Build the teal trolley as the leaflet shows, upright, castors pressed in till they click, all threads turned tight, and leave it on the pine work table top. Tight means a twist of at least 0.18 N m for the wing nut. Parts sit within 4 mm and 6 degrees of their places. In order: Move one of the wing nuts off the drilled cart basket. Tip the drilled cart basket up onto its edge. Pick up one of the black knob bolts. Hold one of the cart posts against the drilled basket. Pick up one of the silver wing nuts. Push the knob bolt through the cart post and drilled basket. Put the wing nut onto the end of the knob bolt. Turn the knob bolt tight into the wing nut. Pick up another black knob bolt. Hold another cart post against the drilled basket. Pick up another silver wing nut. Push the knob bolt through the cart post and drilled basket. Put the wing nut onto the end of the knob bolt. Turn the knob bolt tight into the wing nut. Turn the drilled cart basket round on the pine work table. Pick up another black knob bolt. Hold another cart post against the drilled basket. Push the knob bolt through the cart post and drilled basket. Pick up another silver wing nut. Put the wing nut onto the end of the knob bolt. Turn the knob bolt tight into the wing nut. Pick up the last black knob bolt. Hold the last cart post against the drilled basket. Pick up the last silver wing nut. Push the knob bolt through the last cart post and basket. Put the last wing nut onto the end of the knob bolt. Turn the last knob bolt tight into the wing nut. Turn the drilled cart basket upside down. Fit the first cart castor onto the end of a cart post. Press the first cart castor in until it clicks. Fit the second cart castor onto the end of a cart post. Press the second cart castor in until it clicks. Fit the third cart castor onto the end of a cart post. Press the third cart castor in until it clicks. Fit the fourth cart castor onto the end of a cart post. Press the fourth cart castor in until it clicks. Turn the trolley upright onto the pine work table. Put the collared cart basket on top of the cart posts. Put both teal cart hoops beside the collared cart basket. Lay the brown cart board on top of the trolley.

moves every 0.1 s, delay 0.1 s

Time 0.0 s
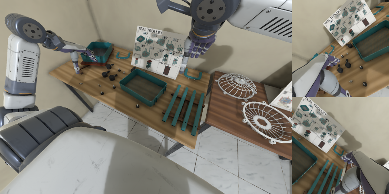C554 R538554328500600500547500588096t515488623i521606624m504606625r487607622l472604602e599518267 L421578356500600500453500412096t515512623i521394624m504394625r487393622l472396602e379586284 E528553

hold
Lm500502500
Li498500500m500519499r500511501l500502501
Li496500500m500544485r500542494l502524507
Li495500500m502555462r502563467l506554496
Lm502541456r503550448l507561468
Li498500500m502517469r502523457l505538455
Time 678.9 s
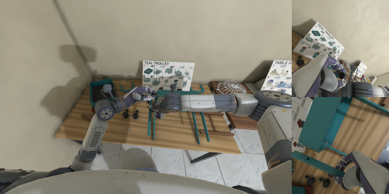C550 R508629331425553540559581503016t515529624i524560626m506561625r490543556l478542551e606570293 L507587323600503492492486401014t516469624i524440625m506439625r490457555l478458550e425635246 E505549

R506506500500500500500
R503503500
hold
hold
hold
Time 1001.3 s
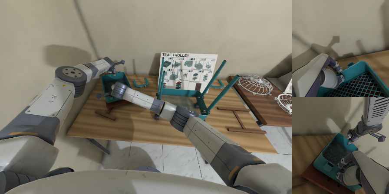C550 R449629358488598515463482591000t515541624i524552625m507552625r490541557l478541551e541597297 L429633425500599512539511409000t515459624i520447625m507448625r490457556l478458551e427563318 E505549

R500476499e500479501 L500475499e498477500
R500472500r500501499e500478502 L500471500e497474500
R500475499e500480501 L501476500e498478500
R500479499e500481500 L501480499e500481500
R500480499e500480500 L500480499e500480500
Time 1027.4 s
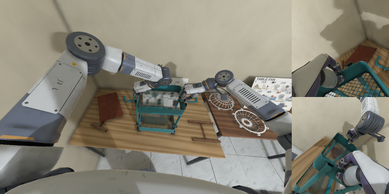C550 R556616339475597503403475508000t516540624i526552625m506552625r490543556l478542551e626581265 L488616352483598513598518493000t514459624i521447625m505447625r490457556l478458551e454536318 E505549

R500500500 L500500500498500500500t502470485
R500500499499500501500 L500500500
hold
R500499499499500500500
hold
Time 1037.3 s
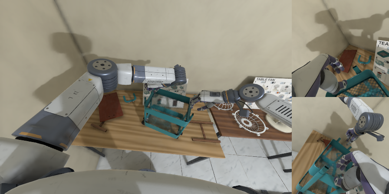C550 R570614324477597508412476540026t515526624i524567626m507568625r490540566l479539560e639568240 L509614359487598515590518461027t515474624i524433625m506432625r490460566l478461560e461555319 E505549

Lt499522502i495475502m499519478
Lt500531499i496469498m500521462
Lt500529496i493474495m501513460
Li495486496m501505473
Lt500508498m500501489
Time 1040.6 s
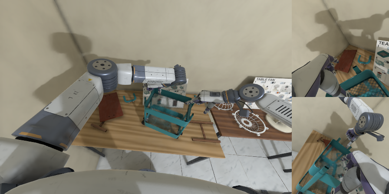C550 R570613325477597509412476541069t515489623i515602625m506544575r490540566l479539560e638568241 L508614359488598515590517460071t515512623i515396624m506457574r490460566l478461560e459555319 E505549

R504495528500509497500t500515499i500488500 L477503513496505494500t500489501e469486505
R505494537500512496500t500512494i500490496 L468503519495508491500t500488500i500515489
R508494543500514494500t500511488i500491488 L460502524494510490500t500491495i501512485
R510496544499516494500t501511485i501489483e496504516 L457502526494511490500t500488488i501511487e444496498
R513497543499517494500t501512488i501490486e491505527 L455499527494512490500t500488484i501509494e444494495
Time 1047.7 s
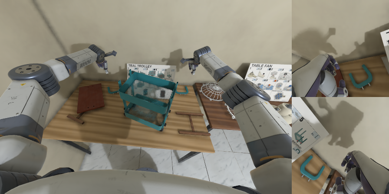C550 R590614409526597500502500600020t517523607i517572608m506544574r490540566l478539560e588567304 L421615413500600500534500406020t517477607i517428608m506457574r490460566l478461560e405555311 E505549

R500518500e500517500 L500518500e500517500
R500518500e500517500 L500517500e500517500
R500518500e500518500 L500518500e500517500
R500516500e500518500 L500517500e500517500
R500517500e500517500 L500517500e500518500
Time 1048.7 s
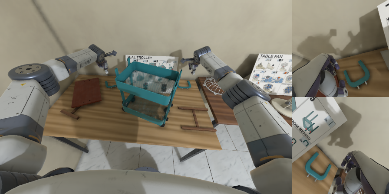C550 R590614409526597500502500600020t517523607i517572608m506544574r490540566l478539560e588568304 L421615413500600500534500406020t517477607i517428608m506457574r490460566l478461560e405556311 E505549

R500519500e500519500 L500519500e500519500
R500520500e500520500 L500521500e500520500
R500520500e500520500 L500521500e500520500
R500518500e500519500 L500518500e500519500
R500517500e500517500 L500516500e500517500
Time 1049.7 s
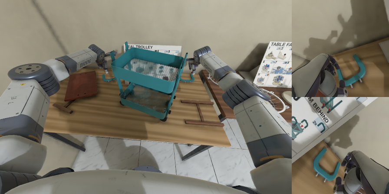C550 R590614409526597500502500600020t517523607i517572608m506544574r490540566l478539560e588567304 L421615413500600500534500406020t517477607i517428608m506457574r490460566l478461560e405555311 E505549

R500517500e500518500 L500517500e500518500
R500517500e500518500 L500518500e499518500
R500516500e501517500 L500516500e499517500
R500513500e501516500 L500512500e499516500
R500508500e501511500 L500508500e499511500
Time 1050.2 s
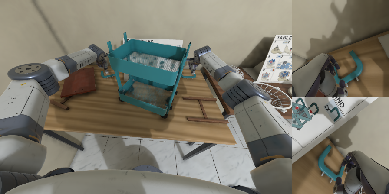C550 R590613409526597500502500600020t517523607i517572608m506544574r490540566l478539560e588567304 L421614413500600500534500406020t517477607i517428608m506457574r490460566l478461560e405555311 E505549

R500504500 L500504500
hold
hold
hold
hold
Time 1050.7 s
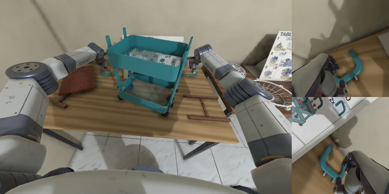C550 R590612410526597500502500600020t517523607i517572608m506544574r490540566l478539560e589566304 L421612413500600500534500406020t517477607i517428608m506457574r490460566l478461560e405554311 E505549

L500501500
R500501500 L500502500
R500504500 L500504500
R501508500 L501508500
R502513500 L502513499
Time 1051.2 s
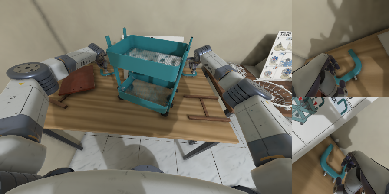C550 R590614409526597499502500600020t517523607i517572608m506544574r490540566l478539560e588567304 L421614413500600500534500406020t517477607i517428608m506457574r490460566l478461560e405555311 E505549

R502516500 L503516499
R501518500 L502517500
R501517500 L501516500
R501515500 L501515500
R500511500 L500511500
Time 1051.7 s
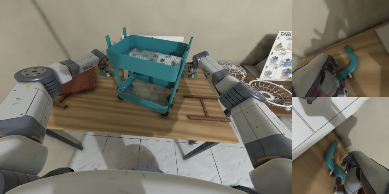C550 R591622409526597499502500600020t517523607i517572608m506544574r490540566l478539560e587570304 L422622413500600500534500406020t517477607i517428608m506457574r490460566l478461560e406558311 E505549

R499508500 L500507500
R500505500 L500505500
L500502500
hold
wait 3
R501502500
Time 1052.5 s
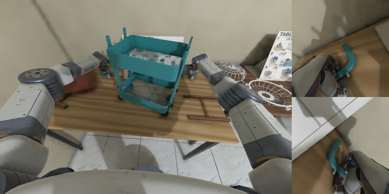C550 R590624410526597500502500600020t517523607i517572607m506544574r490540566l478539560e586571304 L422625413500600500534500406020t517477607i517428608m506457574r490460566l478461560e407560312 E505549

hold
Ri500500501
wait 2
Rt501505500i501495501 Lt501495500i501505500
hold
Li500505500
Ri500495500 Li500505501
Rt500501500i500495500 Lt500499500
Rt500502500i500495500 Lt500498500i501505501
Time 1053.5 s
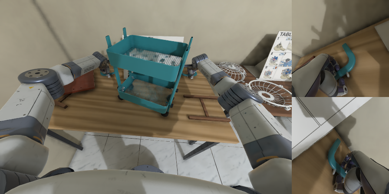C550 R591624410526597500502500600012t517528607i518566608m506543574r490540566l478539560e586571304 L422625413500600500534500406012t518472607i517434607m506457574r490460566l478461560e407560312 E505549

Rt500503499i500501500 Lt500497500i501505500
Rt500503500 Lt500496500i500503500
Rt500499499i500499500 Lt500500499i500502499
Rt500501499i500496499m500500499r500500499l501501499 Lt500498498i500504498m500500498r500500498l500500499
Rt500503498i501493498m500500497r500500497l501501497 Lt500495497i501506497m500500497r500500497l501500497
Rt501505498 Lm500500497r500500497
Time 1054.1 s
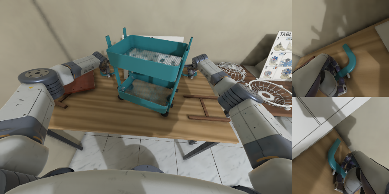C550 R591625410526597500502500600009t517529606i518564607m506543574r490540566l478539559e586571304 L422625413500600500534500406009t517471606i518438608m506457574r490460566l478461559e407560312 E505549

Ri501494499m500500497r500500497l501500497 Lt500494498i501507497m500500497r500500497l501499497
Rt501505499m500500497r500500497l501500498 Lm500500497r500500497
Ri501494498m500500497l500500498 Lm500500497r500500497l500500498
Rm500500497r500500497l500500498 Lt501496498m500500497r500500497l500500498
Rm500500497l500500498
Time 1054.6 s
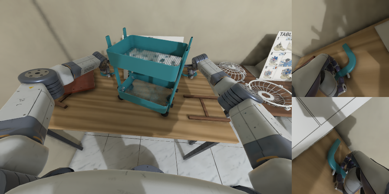C550 R591624410526597500502500600007t518531606i518562607m506544569r490540561l479540555e586571304 L422625413500600500534500406007t517469606i518438608m506457568r490460561l479460555e407560312 E505549

Rm500500497r500501497l500501498 Lm500500497r500499497l500499498
R500500500 L500500501
R500498500m500501497r500501498l500501498 L500498501
R500495501t500503498 L500494501m500499498r499499499l500499498
R500490501t500501499i501496499r499501499l500501499 L500490500
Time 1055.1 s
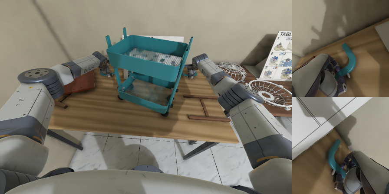C550 R591624409526597499502500600007t518531606i518562608m506544565r490541558l479541552e587571304 L422624413500600500534499406007t518469606i518438608m506457565r490459557l479459552e407560312 E505549

R499487500i500497499m500500501r499501500 L500487499
R500485499m500500502r500501501l500500501 L500486500t499496498m500499499r500498499
R500485500m500500503r500500502l501499502 L501485500
R501486500 L500486500
R500490500i501496498 L500490500
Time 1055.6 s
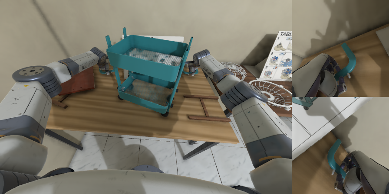C550 R591618409526597499502500600008t518531606i518562608m506544565r490542558l478541552e588569303 L422618413500600500534500406007t518469606i518439607m506455563r490457556l478458551e406557311 E505549

R500494500t500502499 L500494500
Rt500503499i501495497m500500498r500501499l500501499 Lt500494497i501507498
Ri501494497r500501498
Rt500504498m500500498l500501498
Rm500500498r500501498
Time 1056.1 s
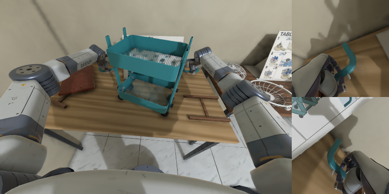C550 R591615409526597499502500600008t518531606i518562608m506545564r490542558l478541552e588567304 L422615413500600500534500406006t517469607i518440608m506455562r490457556l478458551e405556311 E505549

Rt500506498i502492497
hold
R500499500
hold
hold
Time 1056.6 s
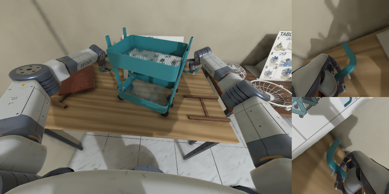C550 R591615409526597499502500600007t518531607i519562608m506545563r490543556l478542551e588567304 L422615413500600500534500406006t517468607i518440608m506455562r490457556l478458551e405556311 E505549

hold
R499498500 L501499499
R499496499e501495500 L501496499e500493500
R500492499e501491500 L500491500e499488501
R501487500e501487500 L500486500e500485500
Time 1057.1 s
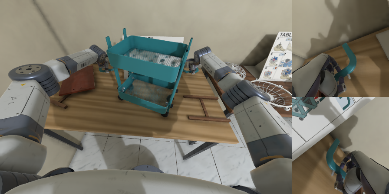C550 R590615409526597499502500600007t518531607i519562608m506545563r490543556l478542551e589567303 L423615413500600500534500406006t517468607i518440608m506455562r490457556l478458551e405555311 E505549

R501483500e500485500 L500484500e499485500
R500479500e500481500 L499480500e499481500
R499476500e500478500 L499476500e499478500
R500476499e500478500 L500476499e499479500
R500476500e501478500 L500477499e499479500
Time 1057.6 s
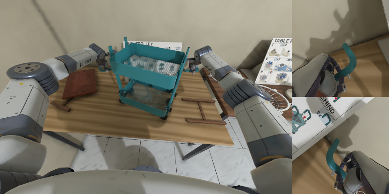C550 R590613409526597500502500600007t518531607i519562608m506545563r490543556l478542551e589566304 L422613413500600500534500406006t517468607i518440608m506455562r490457556l478458551e405554311 E505549

R500482500e500481500 L500482500e500481500
R500481500e500481500 L500480501e500481500
R500481500e500481500 L500480500e500481500
R500480500e500481500 L500481500e500481500
R500481499e500482500 L500482500e500481500
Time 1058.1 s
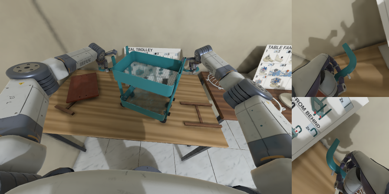C550 R591613409526597499502500600007t518531607i519562608m506545563r490543556l478542551e589567304 L422613413500600500534500406006t517468607i518440608m506455562r490457556l478458551e405555311 E505549

R499480500e500480500 L501480500e500479500
R500482500e500481500 L500481500e499481500
R500482500e500482500 L500482500e499483500
R500482500e500482500 L500482500e499482500
R500482500e500482500 L500483499e499482500
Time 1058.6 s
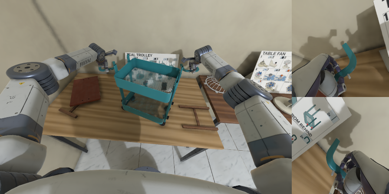C550 R590613409526597499502500600007t518531607i519562608m506545563r490543556l478542551e589567304 L422613413500600500534500406006t517468607i518440608m506455562r490457556l478458551e405555311 E505549

R500482500e500482500 L500482500e499482500
R500483499e500484500 L500483500e500484500
R500481500e500482500 L500480500e500481500
R500481500e500481500 L500480500e499481500
R500480500e500481500 L500481500e499482500
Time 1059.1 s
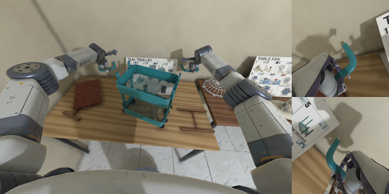C550 R590613409526597500502500600007t518531607i519562608m506545563r490543556l478542551e589566304 L423613413500600500534500406006t517468607i518440608m506455562r490457556l478458551e405554311 E505549

R500482499e500482500 L500482499e499482500
R500479500e500480500 L500479500e499479500
R500480500e500481500 L500480500e500480500
R500481500e500481500 L500481500e500482500
R500483499e500481500 L500482500e500482500
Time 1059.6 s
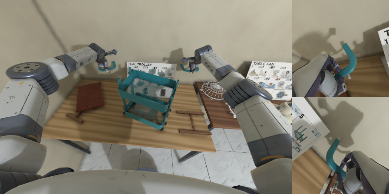C550 R590613409526597499502500600007t518531607i519562608m506545563r490543556l478542551e589567304 L423613413500600500534500406006t517468607i518440608m506455562r490457556l478458551e405555311 E505549

R500478500e500479500 L500479500e500479500
R500478500e500479500 L500479499e499479500
R500480500e500480500 L500480499e499480500
R500482499e500482500 L500482500e500481500
R500484500t501506497i500492495m500501500e499482500 L500483501e501481500
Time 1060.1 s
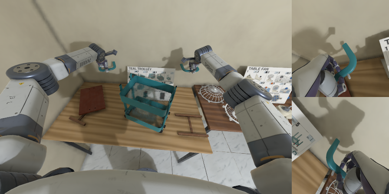C550 R591613409526597499502500600007t518531607i519562608m506545563r490543556l478542551e589567304 L422613413500600500534500406006t517468607i518440608m506455562r490457556l478458551e405555311 E505549

R500488500e499484500 L500487500e500484500
R500492500e500490500 L500492499e501490499
hold
hold
hold
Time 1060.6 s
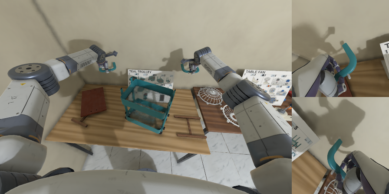C550 R590615409526597499502500600008t519530607i518562608m506545563r490543556l478542551e588567304 L423615413500600500534500406006t517468607i518440608m506455562r490457556l478458551e405555311 E505549

hold
hold
R498497497499501502500 L502497498499499499500
R496495494498503503500 L504494495497498497500
R493492490497506506500 L509490491494497494500
R491490486495508509500 L511486487490495491500
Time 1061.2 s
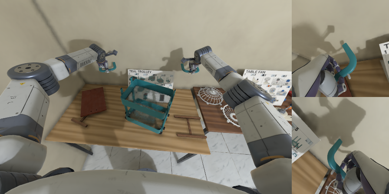C550 R590614408524597498504502600008t519530607i518562608m506545563r490543556l478542551e589567303 L423614412502600498536497407006t517468607i518440608m506455562r490457556l478458551e405554311 E505549

R489488483493509511500 L514483484488494490500
R488486481493510512500 L516482482488494489500
R487486480493511512500 L516483482487494489500
R487487480492511512500 L515482482487494488500
R487488481492510512500 L516482482487494488500
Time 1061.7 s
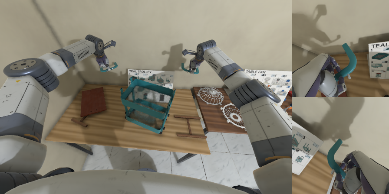C550 R583608399502599484520515597008t519530607i518562608m506545563r490543556l478542551e593565302 L432606403522595478542471414006t517468607i518440608m506455562r490457556l478458551e407551312 E505549

R487487481493510512500 L514483482487494489500
R487487480493511512500 L515484482487494489500
R488488480493511512500 L515484482487493489500
R487488480492511513500 L516483482487494488500
R488488480492510513500 L516484482487494488500
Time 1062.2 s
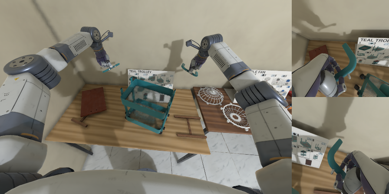C550 R574600386473593473534535587008t519530607i518562608m506545563r490543556l478542551e598566299 L442595391547579460542440432006t517468607i518440608m506455562r490457556l478458551e409549313 E505549

R488488480492510512500t499506498e509500494 L515485482487494489500
R487489480493510512500 L515485481487494489500
R487488479493511512500 L516484480487494488500
R487488479492511512500 L515485480487494488500t501494496i501506497e494500497
R487489479492510512500 L515484481487494489500
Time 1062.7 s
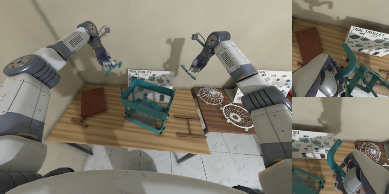C550 R567594376450581470540553575008t518530607i518561608m506545563r490543556l478542551e603568296 L451587382565558451534420451006t517468607i518440608m506455562r490457556l478458551e408549312 E505549

R488489480493510512500 L515484482487494489500
R488489480493510513500 L516485481487494488500
R487489479493510513500 L516486480487494488500
R486489479493510512500 L515485480487493489500
R487488479493510512500 L516485480487494489500
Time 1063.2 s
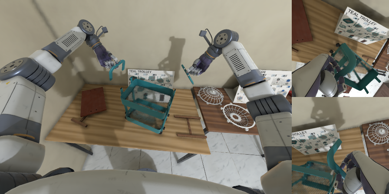C550 R559587365427563472539571559008t518530607i518561608m506545563r490543556l478542551e608573291 L460577371581530449519405476006t518468607i518440608m506455562r490457556l478458551e403551310 E505549

R487489479492510512500 L516485480488494488500
R487490479492510512500e510509486 L516487481488494489500
R486489478493511513500 L513491483489495490500
R487489478493511513500 L510497487492496492500
R487489478493510512500 L506505492495497495500
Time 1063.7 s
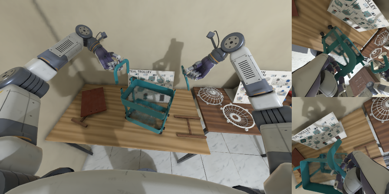C550 R550580352409539483530587539008t518530607i518561608m506545563r490543556l478542551e614581282 L469569360590500456500400501006t518468607i518440608m506455562r490457556l478458551e395558304 E505549

R486489479493510512500 L503511496
R485490479493510512500 L501511499499500499500
R486490478492510513500 L501508500
R486489478493510513500
R486489478493510512500
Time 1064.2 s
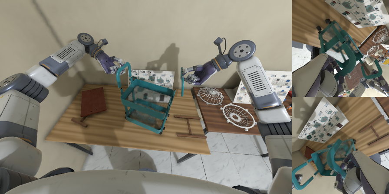C550 R542574342402518497517596524008t518530607i518561608m506545563r490543556l478542551e617586275 L471573359591495458496400504006t518468607i518440608m506455562r490457556l478458551e394561303 E505549

R486489478493510512500
R486490479493510512500
R488495482494508510500
R490501486496506508500 L500500500
R494508492498504505500
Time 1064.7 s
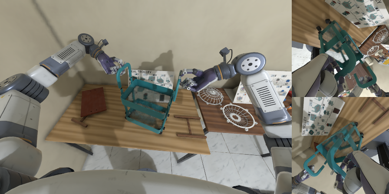C550 R535569332401497514499600510008t518530607i518561608m506545563r490543556l478542551e621591266 L471574359591495458496400504006t518468607i518440608m506455562r490457556l478458551e394561304 E505549

R498512496
R500511499
R500507500
R500504500
hold
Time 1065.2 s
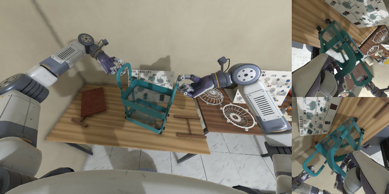C550 R533573330402493518495600508008t518530607i518561608m506545563r490543556l478542551e621595261 L471574359591495458496400504006t518468607i518440608m506455562r490457556l478458551e394561304 E505549

hold
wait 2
R500501501499500501500
R500502501499501501500
R500503501500501501500
R500504501500501501500
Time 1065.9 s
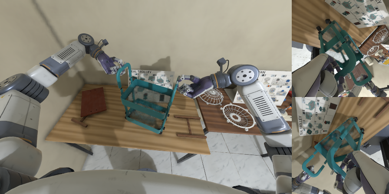C550 R533574330402492519494600507008t518530607i518561608m506545563r490543556l478542551e621595260 L471574359591495458496400504006t518468607i518440608m506455562r490457556l478458551e394561304 E505549

R500504501500501501500
R501503501500501501500
R500501501500501501500
hold
R500500500t499506497
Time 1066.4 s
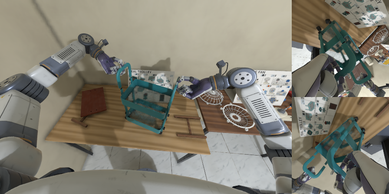C550 R534575331403490520492599507008t518530607i518561608m506545563r490543556l478542551e621596259 L471574359591495458496400504006t518468607i518440608m506455562r490457556l478458551e394561304 E505549

hold
hold
hold
R500501500
R501501499
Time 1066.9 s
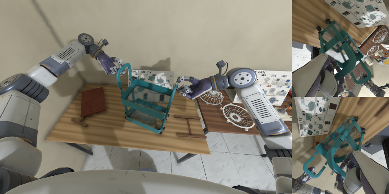C550 R534576331403491520492599507008t518530607i518561608m506545563r490543556l478542551e621596259 L471574359591495458496400504006t518468607i518440608m506455562r490457556l478458551e394561304 E505549

R501501499499500500500
hold
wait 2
R499500500
R499502500
R500503500
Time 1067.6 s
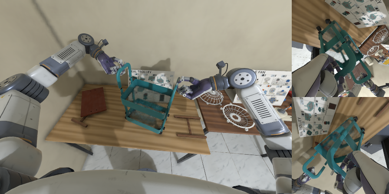C550 R534576331403491521492599507008t518530607i518561608m506545563r490543556l478542551e621596259 L471574359591495458496400504006t518468607i518440608m506455562r490457556l478458551e394561304 E505549

R500504500
R500504500
R500503500
R500502500 Lt499494496i501506498
hold
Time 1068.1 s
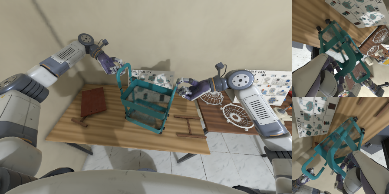C550 R534578331403491520492599507008t518530607i518561608m506545563r490543556l478542551e621597258 L471574359591495458496400504006t518468607i518440608m506455562r490457556l478458551e394561304 E505549

hold
hold
hold
hold
hold
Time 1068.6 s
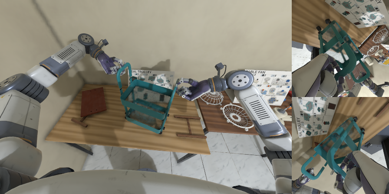C550 R534578331403491521492599506008t518530607i518561608m506545563r490543556l478542551e621597258 L471574359591495458496400504006t517468607i518440608m506455562r490457556l478458551e394561304 E505549

R500502500
R500503500
R500505500
R500507500
R500509500501501500500
